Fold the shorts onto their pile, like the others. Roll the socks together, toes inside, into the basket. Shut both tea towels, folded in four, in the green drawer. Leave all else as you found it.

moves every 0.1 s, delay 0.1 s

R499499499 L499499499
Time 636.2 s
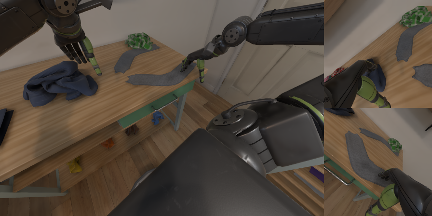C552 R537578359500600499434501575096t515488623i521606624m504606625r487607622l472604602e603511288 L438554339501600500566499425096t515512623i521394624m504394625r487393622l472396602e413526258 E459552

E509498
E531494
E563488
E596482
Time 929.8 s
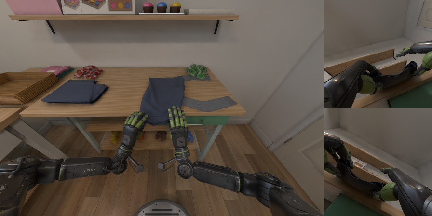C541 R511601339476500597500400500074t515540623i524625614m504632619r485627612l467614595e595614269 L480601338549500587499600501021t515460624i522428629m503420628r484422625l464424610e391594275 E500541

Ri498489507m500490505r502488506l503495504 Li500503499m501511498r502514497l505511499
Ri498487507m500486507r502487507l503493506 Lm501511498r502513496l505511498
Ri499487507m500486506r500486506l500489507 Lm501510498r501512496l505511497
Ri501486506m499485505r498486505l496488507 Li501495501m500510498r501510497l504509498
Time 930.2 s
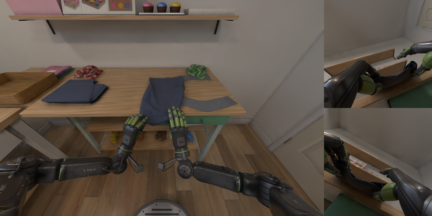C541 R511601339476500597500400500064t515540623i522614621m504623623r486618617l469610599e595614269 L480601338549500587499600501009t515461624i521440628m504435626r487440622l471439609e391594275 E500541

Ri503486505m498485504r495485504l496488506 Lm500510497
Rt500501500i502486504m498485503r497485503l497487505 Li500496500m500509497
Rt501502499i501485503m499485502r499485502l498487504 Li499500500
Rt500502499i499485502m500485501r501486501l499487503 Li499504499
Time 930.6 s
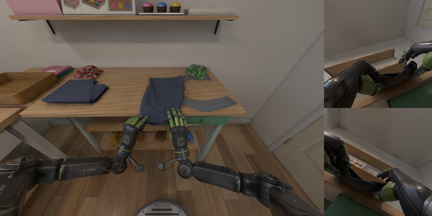C541 R511601339476500597500400500042t515541624i524595627m502601629r482597623l465591608e595614269 L480601338549500587499600501006t515463625i522436628m504447623r488450619l475447607e391594275 E500541

Rt499500500i499485501m501485500r502486500l500487502 Li500506499m501503499
Rt499499501i499485500m501485499r502486499l502487501 Li500503499
Ri499485499m501485498r502486499l503488501 Li500502499
Rt500499501i498486498m501486497r501487498l504489500 Li500502499
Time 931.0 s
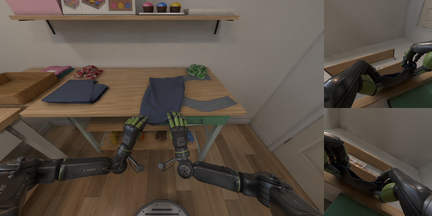C541 R511601339476500597500400500025t515541623i523577629m502584630r484580624l465576610e595614269 L480601338549500587499600501004t516464625i521441628m504447623r488450619l475448607e391594275 E500541

Ri498486497m501487497r501489498l505489499 Li500504498
Rt500501500i499484497m501489497r502493499l505487498 Lt499493499i500509498m500501502r499499503l498500502
Rt500503500i499489499m501492499r502494500l504489499 Li500509499
Rt500504500i500492499m500494500r501495500l502492499 Lt500498499m500503501r500501502l498502501
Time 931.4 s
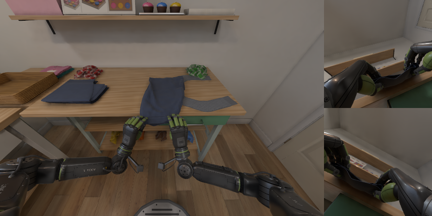C541 R511601339476500597500400500008t515539625i521559626m504566626r486566622l471561610e595614269 L480601338549500587499600501003t515464625i522444626m504447624r488450620l474447608e391594275 E500541

Rt500507499i499491498m500495500r501495500l501494500 Li499508498m500506500r500504500l500504500
Rt500504499m500494500r500495500l500495500 Li499504499
Ri499495498m500494499r500495500l500496500 Lt500489497i499505498m500501498l500502500
Rm500493499r500495500 Lt502475492i498511495m500504496
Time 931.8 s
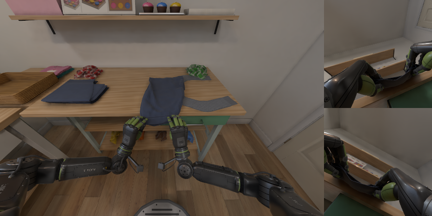C541 R511601339476500597500400500005t515537626i521555627m504560626r488560622l472551609e595614269 L480601338548500587499600501003t515467626i522449626m504450626r487452622l473450609e391594275 E500541

Rm500493499r500494500 Lt504464485i498518492m500507495
Ri500496499m500494499r500494500 Lt505462482i498521490m501510495
Rm500493499r500494500
Ri500496499m500493499r500494500
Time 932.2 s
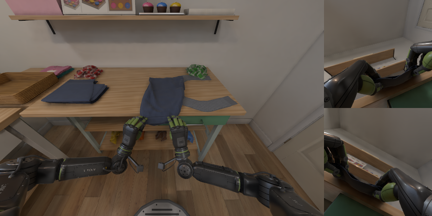C541 R511601339476500597500400500004t515536626i521555627m504554626r487553622l472549609e595614269 L480601338549500587499600501001t514463625i520447626m503448625r487453621l472451609e391594275 E500541

Rt500507498i499495499m500495499
Rt501519494i499489496m501495497
Rt503532487i498482493m501492495
Rt505542480i498478490m502489494
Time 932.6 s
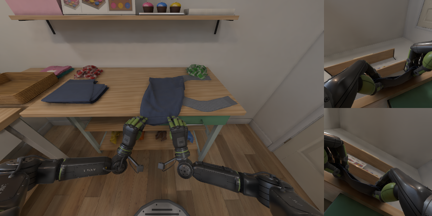C541 R511601339476500597500400500002t515535626i521553626m503552627r487547622l472549609e595614269 L480601338549500587499600501001t515463625i521447626m505448626r487453621l472451609e391594275 E500541

hold
Rt505540480
hold
hold
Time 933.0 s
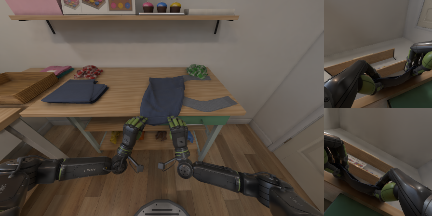C541 R511601339476500597500400500001t516537626i521553627m506553627r487547622l472549609e595614269 L480601338549500587499600501001t515463625i521447626m505448626r487453621l472451609e391594275 E500541

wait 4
Re497510485
Re492520472
Re489522468
Re487521469
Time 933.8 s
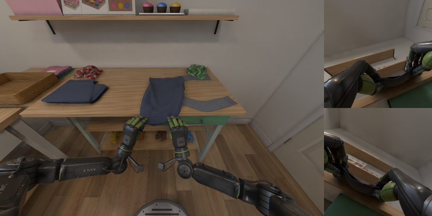C541 R511601339476500597500400500001t516537626i521553627m506553627r487547622l472549609e593618263 L480601338549500587499600501001t515463625i521447626m505448626r487453621l472451609e392594275 E500541

R500499499500500500500e484519469
Re482518469
R501500500e479516470
R501500500500500500500e477514472
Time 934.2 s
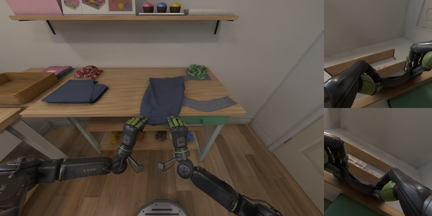C541 R511601339476500597500400500001t516537626i521553627m506553627r487547622l472549609e586627250 L480601338549500587499600501001t515463625i521447626m505448626r487453621l472451609e392594276 E500541

Re476512474
Re475510475 L501499499
R501500499e475509477
R501500499499500500500e475507480
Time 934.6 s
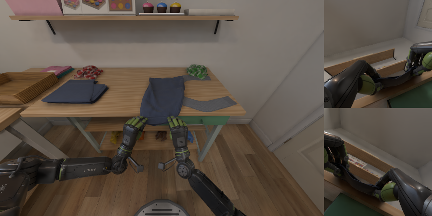C541 R511601339476500597500400500001t516537626i521553627m506553627r487547622l472549609e576632239 L480601338549500587499600501001t515463625i521447626m505448626r487453621l472451609e392594276 E500541

Re475505482
Re475503484
R500500500e476502486
Re477501488
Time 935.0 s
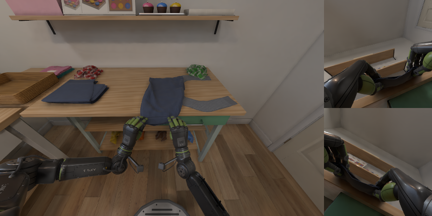C541 R511601339476500597499400500001t516537626i521553626m506553627r487547622l472549609e565635230 L480601338548500587499600501001t515463625i521447626m505448626r487453621l472451609e392594276 E500541

Re477501489
Re478500490
Re478499491
R501499500e478498491
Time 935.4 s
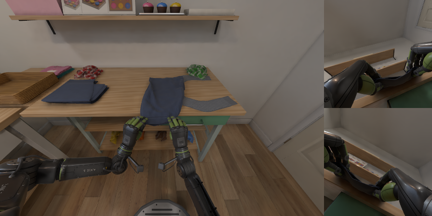C541 R511601339476500597499400500001t516537626i521553626m506553627r487547622l472549609e555635226 L480601338549500587499600501001t515463625i521447626m505448626r487453621l472451609e392594276 E500541

Re478498492
Re479497493
R501494502496500499500 L500493503496500502500
R501486506490500498500 L500485506491500504500
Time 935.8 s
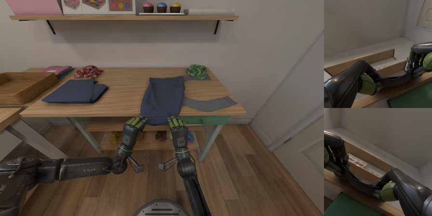C541 R511601339476501597499400501001t516537626i521553626m506553627r487547622l472549609e546634222 L480601338549500587499600500001t515463625i521447626m505448626r487453621l472451609e392594276 E500541

R501480508487500497500 L501481508488501506500
R501480509486500497500 L501480508487501507500
R501482511486500497500 L501482511487500507500
R501485514485500497500e504502525 L501485514487500508500
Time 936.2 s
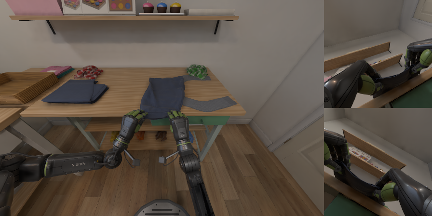C541 R511594344476523594494403522001t516537626i521553626m506553627r487547622l472549609e545634227 L480594342548523585489597480001t515463625i521447626m505448626r487453621l472451609e385585275 E500541

R502486516484501496500e510502534 L501486516486500508500
R502487517484501496500e514500541 L502486517486500508500
R502487517484500497500e516496547 L502487517486500508500
R501487516484500497500e516492551 L501487516485500508500
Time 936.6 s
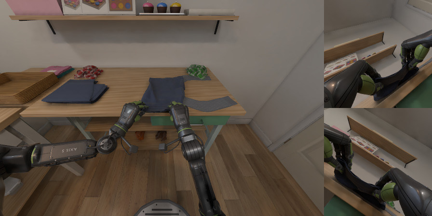C541 R511590350478543588490410542001t516537626i521553626m506553627r487547622l472549609e549635239 L480589348545542579479591463001t515463625i521447626m505448626r487453621l472451609e384578276 E500541

R501487516484500496500e515488553 L501487516485500508500
R501487516484500496500e513483554 L501487516486500508500
R501491511489500497500e509485538 L501491511490500506500
R502496504495501499500e504493516
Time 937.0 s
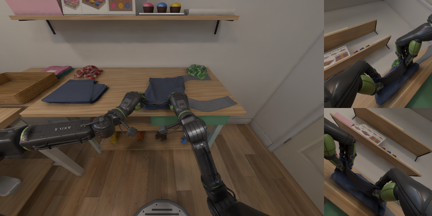C541 R511585356481563575485422561001t516537626i521553626m506553627r487547622l472549609e555629261 L480585355539562568469578446001t515463625i521447626m505448626r487453621l472451609e384565280 E500541

Re500499503
R501499498500500500500 L500498498500499500500
R501499499
L501499500
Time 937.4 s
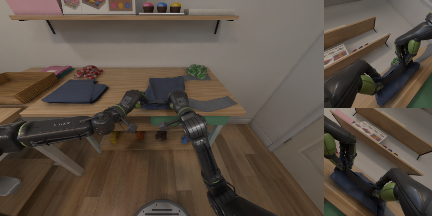C541 R511585356481565574485424563001t516537626i521553626m506553627r487547622l472549609e557628265 L480585355538564567469577444001t515463625i521447626m505448626r487453621l472451609e384562281 E500541

hold
R501498499 L501498499
R501494499e499495500 L501493498e500492500
R501486499e500487499 L500486498e500485500
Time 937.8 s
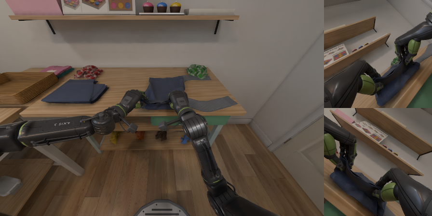C541 R511585357482565574485424563001t516537626i521553626m506553627r487547622l472549609e556628265 L480585355538564567469577444001t515463625i521447626m505448626r487453621l472451609e384562281 E500541

R501478499e500480500 L500478499e500479499
R501473499e499477503 L501473499e500476500
R502473499e499477504 L501472499e500476500
R502476499e500479501 L501476499e500478500
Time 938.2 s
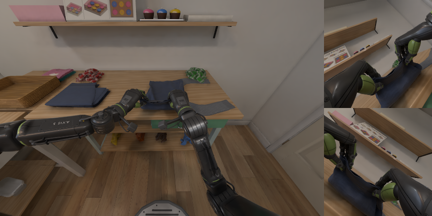C541 R511583357482565574485424563001t516537626i521553626m506553627r487547622l472549609e556628266 L480583355538564567469577444001t515463625i521447626m505448626r487453621l472451609e384562281 E500541

R501478499e500479500 L500479499e500479499
R501479499e500479499 L500479499e500479500
R501479499e500479499 L501479499e500479500
R501479499e500479499 L501479498e500480500
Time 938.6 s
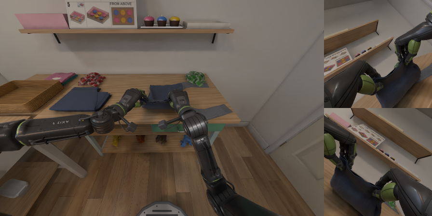C541 R511583356482565574485424563001t516537626i521553626m506553627r487547622l472549609e556628266 L480583355538564567469577444001t515463625i521447626m505448626r487453621l472451609e384562281 E500541

R501482499e501480497 L501482498e500481500
R501489498e502486496 L500488499e500487500
Re501495497
R502499499
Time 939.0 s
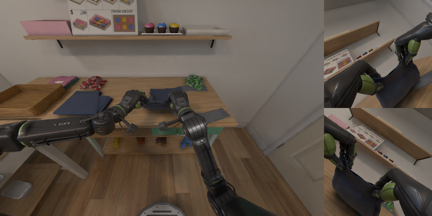C541 R511585356482565574485424563001t516537626i521553626m506553627r487547622l472549609e556628265 L480585355538564567469577444001t515463625i521447626m505448626r487453621l472451609e384562281 E500541

L501498498
hold
hold
B501500500
B508500500
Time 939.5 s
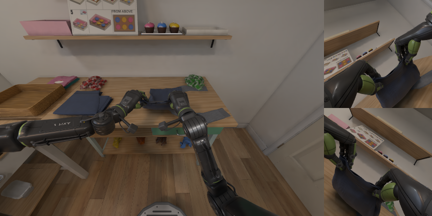C541 R511585356481565574485424563001t516537626i521553626m506553627r487547622l472549609e556628265 L480585355538564567469577444001t515463625i521447626m505448626r487453621l472451609e384562281 E500541

B519500500
R501500502 B532500500
B542500500
B549500500
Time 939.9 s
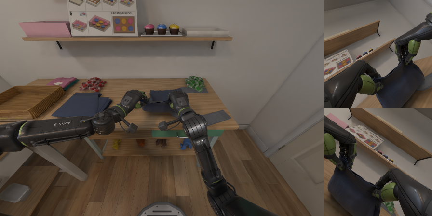C541 R511584357482564574485423562001t516537626i521553626m506553627r487547622l472549609e556628267 L480584356538564567469577444001t515463625i521447626m505448626r487453621l472451609e384562283 E500541

B553499500
B553499500
B548500500
B541500500
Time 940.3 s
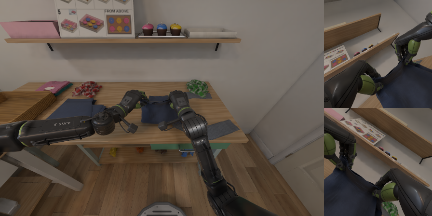C541 R511585356482565574485424563001t516537626i521553626m506553627r487547622l472549609e556628264 L480585355538564567469577444001t515463625i521447626m505448626r487453621l472451609e384562281 E500541

B531500500
B519500500
B507500500
B501500500
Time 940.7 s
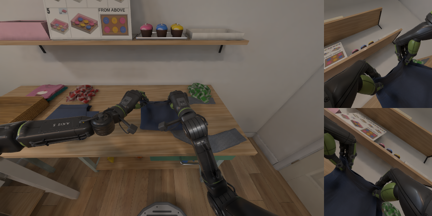C542 R511585355482565574485424563001t516537626i521553626m506553627r487547622l472549609e556628263 L480585354538564567469577444001t515463625i521447626m505448626r487453621l472451609e384561279 E500541

B500500500
B502500500
B504500500
B505500500
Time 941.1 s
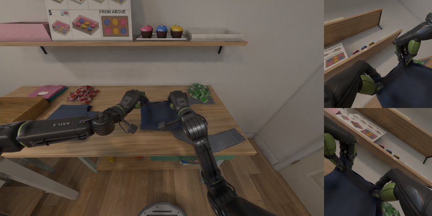C541 R511585356482564574484424563001t516537626i521553626m506553627r487547622l472549609e556628266 L480584355538564567469577444001t515463625i521447626m505448626r487453621l472451609e384562282 E500541

B506500500
B506500500
B507500500
B507500500
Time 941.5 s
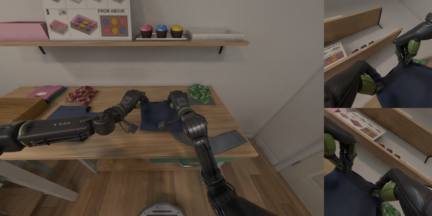C541 R511585356482565574485424563001t516537626i521553626m506553627r487547622l472549609e556628265 L480585355538564567469577444001t515463625i521447626m505448626r487453621l472451609e384562281 E500541

B508500500
B509500500
B509500500
B509500500
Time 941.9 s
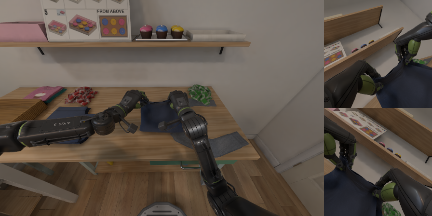C541 R511585356482565574485424563001t516537626i521553626m506553627r487547622l472549609e556628265 L480585355538564567469577444001t515463625i521447626m505448626r487453621l472451609e384562282 E500541

B510500500
B511500500
B511500500
B511500500
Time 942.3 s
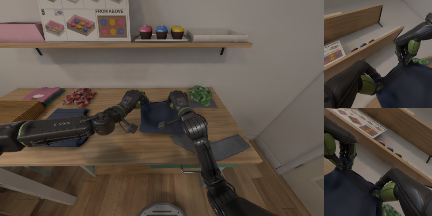C541 R511585356482565574485424563001t516537626i521553626m506553627r487547622l472549609e556628266 L480585355538564567469577444001t515463625i521447626m505448626r487453621l472451609e384562282 E500541

B511499500
B511499500
B510500500
B510500500
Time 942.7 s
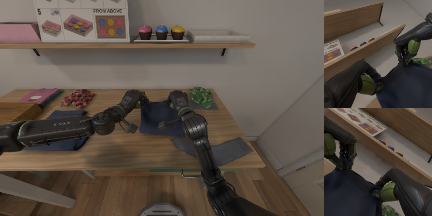C541 R511585356482565574485424563001t516537626i521553626m506553627r487547622l472549609e556628265 L480585355538564567469577444001t515463625i521447626m505448626r487453621l472451609e384562281 E500541

B510500500
B510500501
B510500500
B509500500
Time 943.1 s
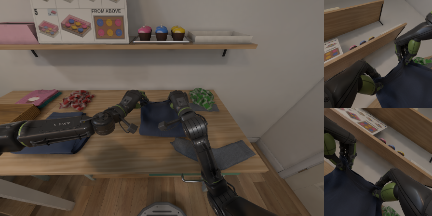C541 R511585356482565574485424563001t516537626i521553626m506553627r487547622l472549609e556628265 L480585355538564567469577444001t515463625i521447626m505448626r487453621l472451609e384562281 E500541

B508500500
B508500500
B507500500
B506500500
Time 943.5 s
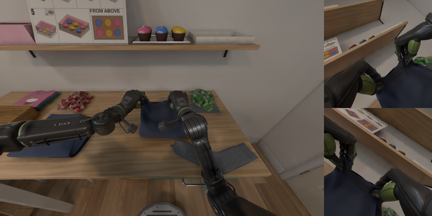C541 R511585356482565574485424563001t516537626i521553626m506553627r487547622l472549609e556628265 L480585355538564567469577444001t515463625i521447626m505448626r487453621l472451609e384562281 E500541

B505500500
B505500500
B504500500
B503500500
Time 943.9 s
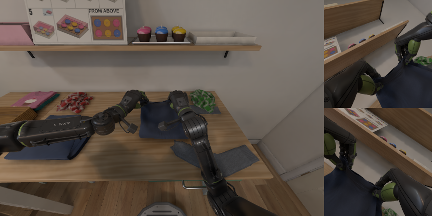C541 R511585356482565574485424563001t516537626i521553626m506553627r487547622l472549609e556628265 L480585355538564567469577444001t515463625i521447626m505448626r487453621l472451609e384562281 E500541

B502500500
hold
hold
hold
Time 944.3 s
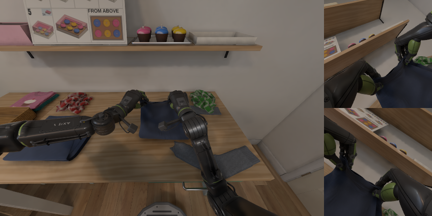C541 R511585356482565574485424563001t516537626i521553626m506553627r487547622l472549609e556628265 L480585355538564567469577444001t515463625i521447626m505448626r487453621l472451609e384562281 E500541

hold
hold
hold
hold
hold
hold
hold
R501499499
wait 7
E500505
E500519
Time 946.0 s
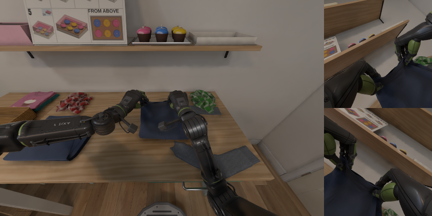C541 R511585356482565574485424563001t516537626i521553626m506553627r487547622l472549609e556628265 L480585355538564567469577444001t515463625i521447626m505448626r487453621l472451609e384562281 E500541

E500531
E500530
hold
hold
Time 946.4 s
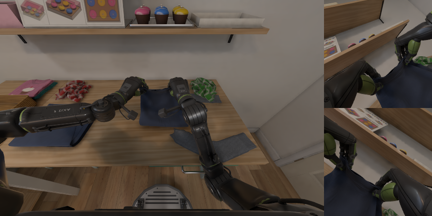C548 R511582358482565574485424563001t516537626i521553626m506553627r487547622l472549609e556625266 L480582356538564567469577444001t515463625i521447626m505448626r487453621l472451609e384559282 E500548

hold
hold
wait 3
Re512497506
R501498499e531491514
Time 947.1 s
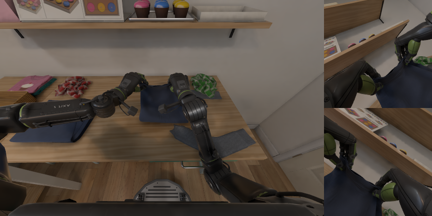C549 R511582358482565574485424563001t516537626i521553626m506553627r487547622l472549609e556625266 L480582357538564567469577444001t515463625i521447626m505448626r487453621l472451609e384559283 E500549

Re542485520
R502499500
hold
R500500498
